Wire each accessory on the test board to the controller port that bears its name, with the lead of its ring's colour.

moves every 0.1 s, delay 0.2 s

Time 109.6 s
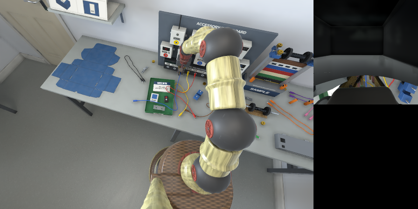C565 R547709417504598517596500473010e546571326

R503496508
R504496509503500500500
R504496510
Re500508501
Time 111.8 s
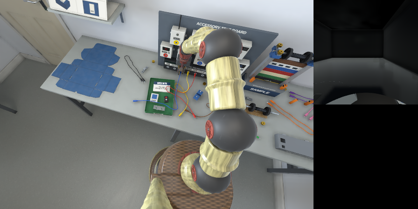C565 R548709418505598518596500473018e545571325

R497487488
R496477477
R496468466
R499462458
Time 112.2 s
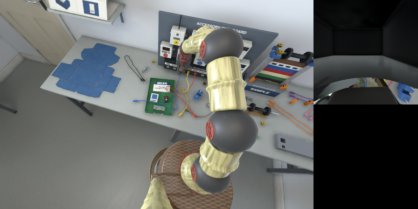C565 R547708417505598517596500473022e545569323

R505459451
R509461449
R510464453
R509471462
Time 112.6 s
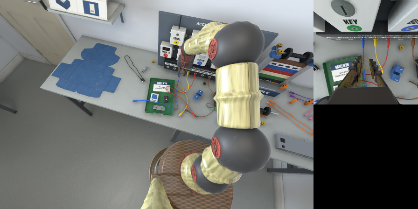C565 R546695403505598519596500473022e545555308

R507478471
R505486482499500500500
hold
hold
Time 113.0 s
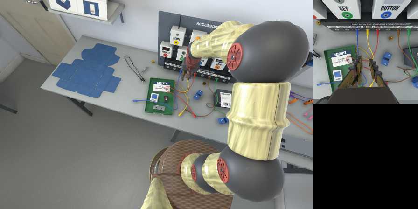C565 R549681384505598519596500473022e547545292

R501499499
hold
B500498500
B498493500
